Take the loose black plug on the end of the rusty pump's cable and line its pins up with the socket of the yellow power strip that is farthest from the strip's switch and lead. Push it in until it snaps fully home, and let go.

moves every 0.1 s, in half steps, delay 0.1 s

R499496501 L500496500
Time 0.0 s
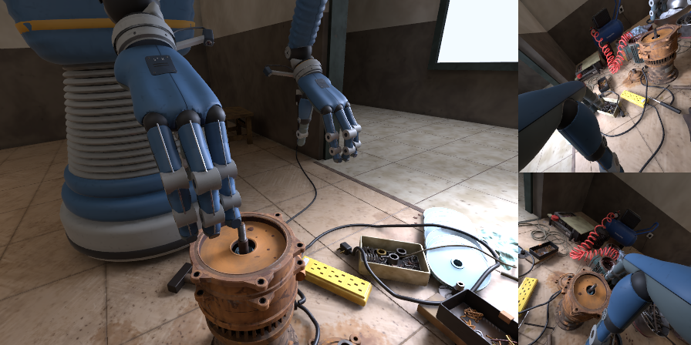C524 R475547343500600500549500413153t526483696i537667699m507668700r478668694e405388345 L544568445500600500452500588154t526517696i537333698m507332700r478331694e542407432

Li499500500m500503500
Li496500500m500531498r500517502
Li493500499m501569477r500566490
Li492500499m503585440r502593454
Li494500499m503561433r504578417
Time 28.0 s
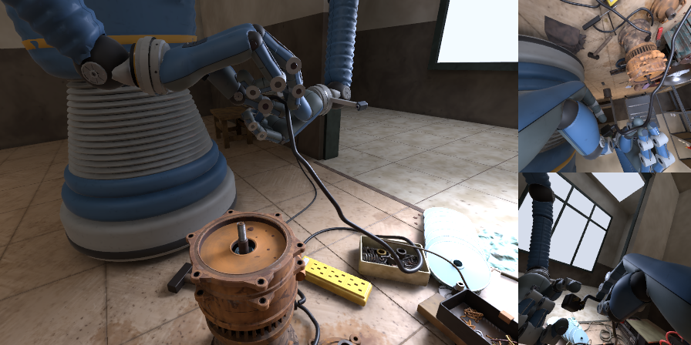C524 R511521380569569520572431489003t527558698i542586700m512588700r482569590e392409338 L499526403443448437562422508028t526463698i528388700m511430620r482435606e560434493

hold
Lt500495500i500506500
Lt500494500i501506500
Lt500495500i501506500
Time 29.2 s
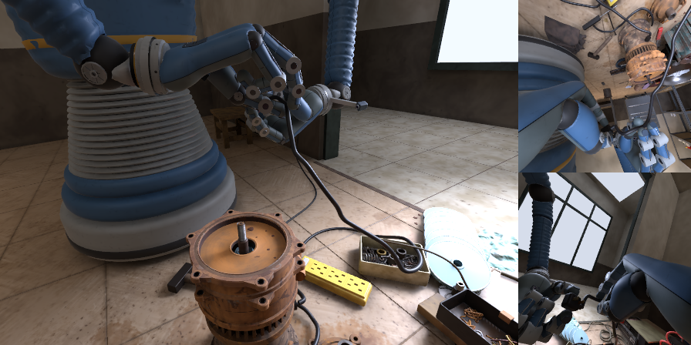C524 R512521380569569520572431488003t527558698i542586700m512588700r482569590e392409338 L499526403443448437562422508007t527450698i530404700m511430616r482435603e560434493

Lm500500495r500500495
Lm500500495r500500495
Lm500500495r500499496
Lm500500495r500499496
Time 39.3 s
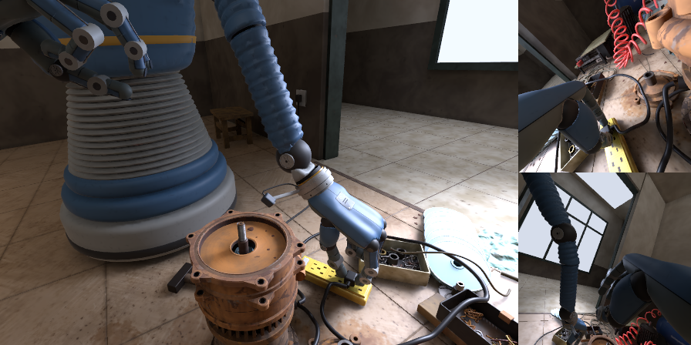C524 R447504362569569520572431488030t526547698i541602700m511603699r482565606e349384320 L548622368509600502419506559008t526449698i529404700m511428601r481431590e485459423

hold
hold
hold
hold
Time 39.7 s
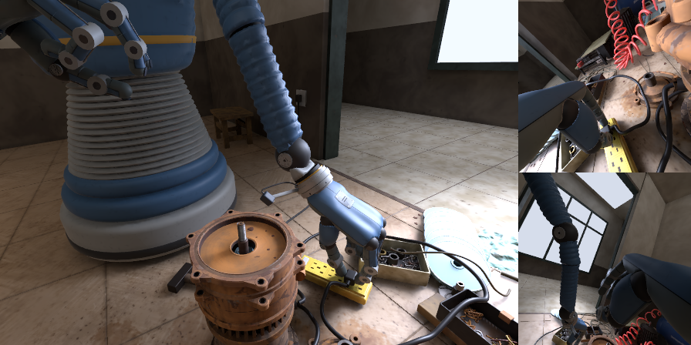C524 R447504362569569520572431488030t526547698i541602700m511603699r482565606e349384320 L548621368509600502420507559008t526450698i529404699m511428601r481431590e484458422

hold
hold
L500490503
hold
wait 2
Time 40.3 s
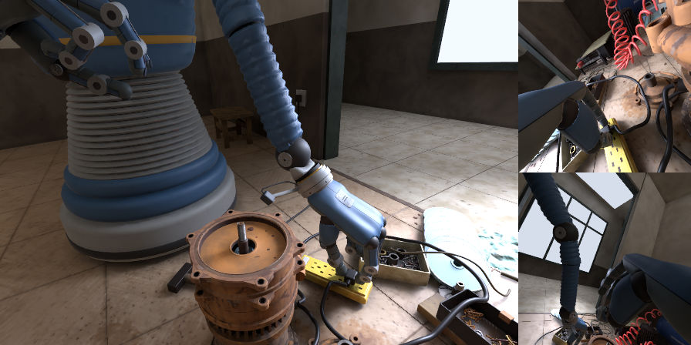C524 R447504362569569520572431488030t526547698i541602700m511603699r482565606e349384320 L548620368509600502419507559008t526450698i529404699m511428601r481431590e484458422

hold
L497496503
L497500503
L499502504
L500502503
L501500501
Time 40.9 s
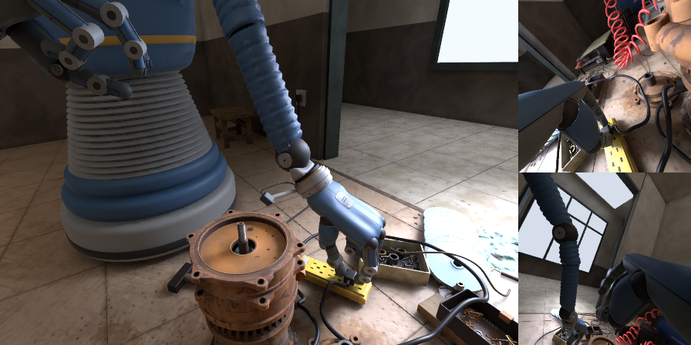C524 R447504362569569520572431488030t526547698i541602700m511603699r482565606e349384320 L548621368509600502419506559008t526450698i529404700m511428601r481431590e485459423

hold
hold
hold
hold
Lt501487496i502513496
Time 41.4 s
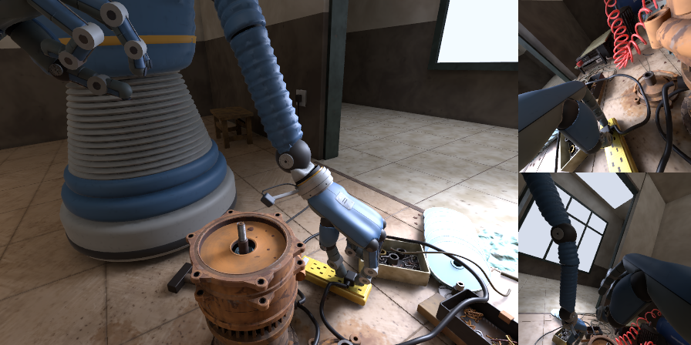C524 R447504362569569520572431488030t526547698i541602700m511603699r482565606e349384320 L548622368509600502419506559009t526451698i529404700m511428601r481431590e485460424

Lt501500500i500501500
Lt500501500i500499500
Lt500502500i500497500
Lt500503500i499496500
Lt501507500i499491500m500500503r500502504
Lt500509500i498489500m500499507r500502508
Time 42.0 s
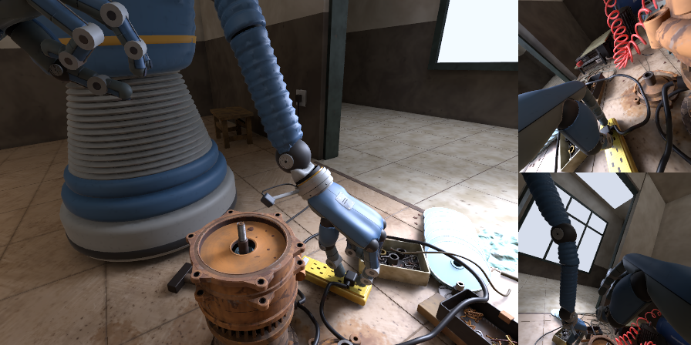C524 R447504362569569520572431488030t526547698i541602700m511603699r482565606e349384320 L548622367509600502420506559014t526454698i529400700m511428601r481431590e485460424

Lt500505500m500501507r500501510
Lm499502512r501501509
Li500499500r501502508
Lm499499505r501502506
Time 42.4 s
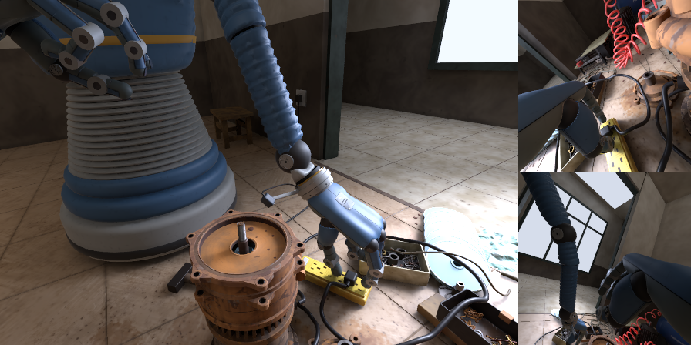C524 R447504362569569520572431488030t526547698i541602700m511603699r482565606e349384320 L548622368509600502420506559025t526460698i527390700m511430615r482434603e485460424

Lm500500504
Lm500500503
Lm500500503
L497490503m500500502
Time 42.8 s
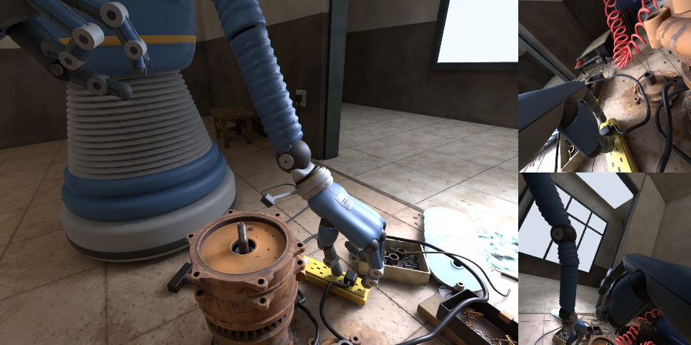C524 R447504362569569520572431488030t526547698i541602700m511603699r482565606e349384320 L548622368509600502420506559025t526460698i528390700m511430618r482435606e485460424

L499480501e487490487
L499464501
L501444504
L503424511
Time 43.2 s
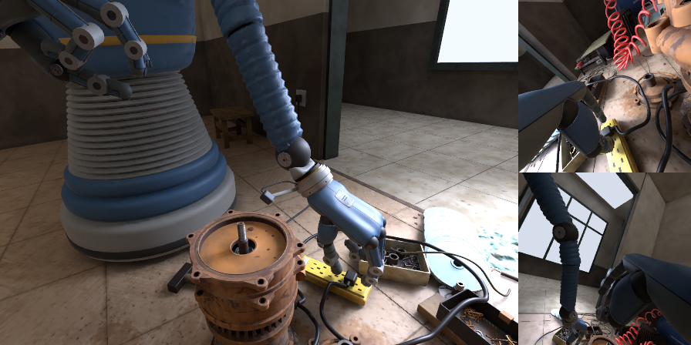C524 R447504362569569520572431488030t526547698i541602700m511603699r482565606e349384320 L548618367509600501420507559025t526460698i528390700m511430619r482435606e482456419

L503410528e499398422
L501400547e528378423
L496394565e563366433
L488392571e576364446
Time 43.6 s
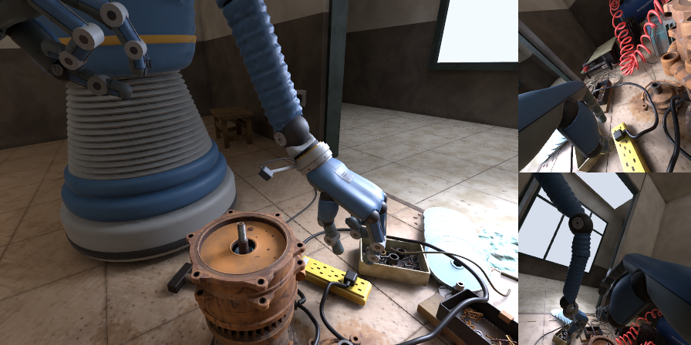C524 R447504362569569520572431488030t526547698i541602700m511603699r482565606e349384320 L549603374512599500420509559025t526460698i528390700m511430619r482435606e484438406

L482392573e570372457
L484404563e568390472
L487426552e561414485
L493450535
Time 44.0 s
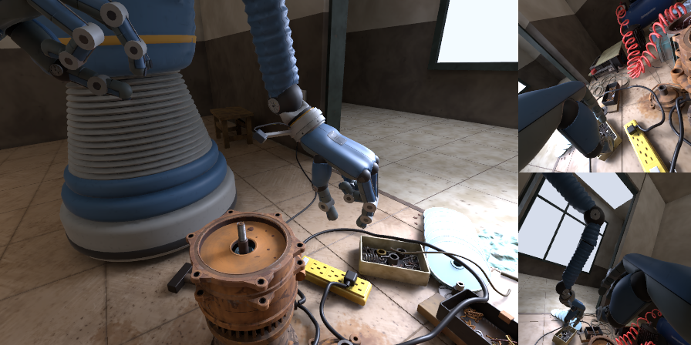C524 R447504362569569520572431488030t526547698i541602700m511603699r482565606e349384320 L547587384512599501420509559025t526460698i528390700m511430619r482435606e494419400

hold
hold
hold
hold
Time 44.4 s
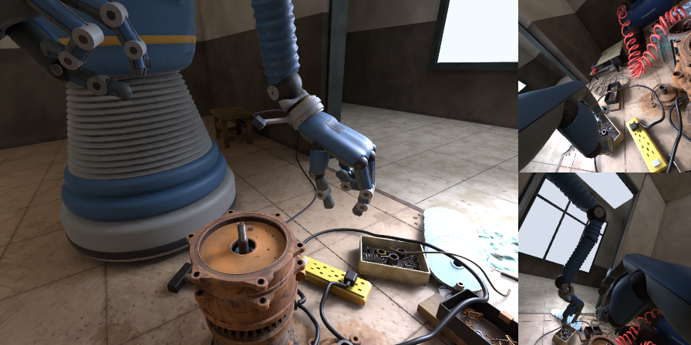C524 R447504362569569520572431488030t526547698i541602700m511603699r482565606e349384320 L546584386510599502420507559025t526460698i528390700m511430619r482435606e497416400

hold
hold
L501498501
L501500501
hold
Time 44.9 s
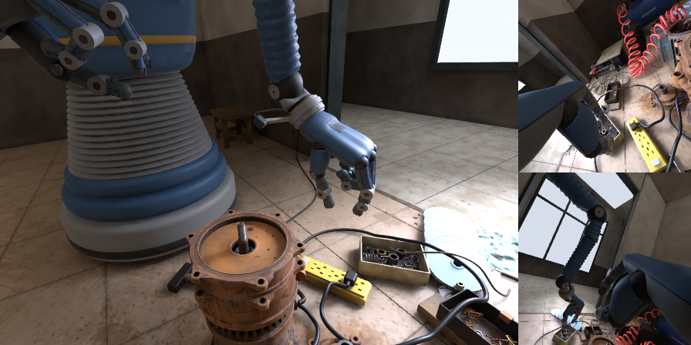C524 R447504362569569520572431488030t526547698i541602700m511603699r482565606e349384320 L547584387509600502420506559025t526460698i528390700m511430619r482435606e497415400

hold
hold
hold
hold
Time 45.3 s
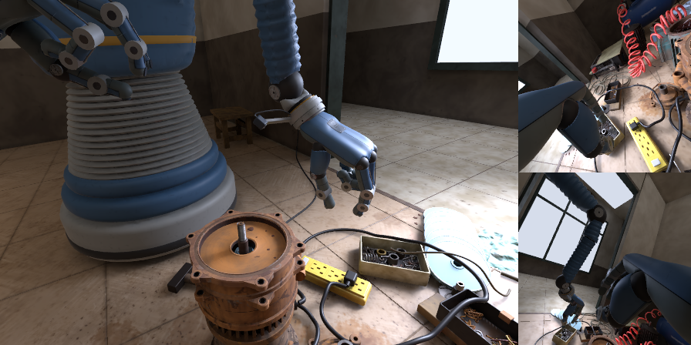C524 R447504362569569520572431488030t526547698i541602700m511603699r482565606e349384320 L547585387509600502420506559025t526460698i528390700m511430619r482435606e498415400

hold
hold
hold
hold
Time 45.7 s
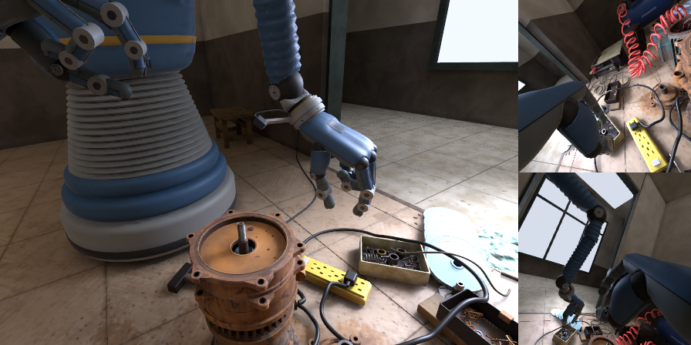C524 R447504362569569520572431488030t526547698i541602700m511603699r482565606e349384320 L547585387509600502420506559025t526460698i528390700m511430619r482435606e498415400

done
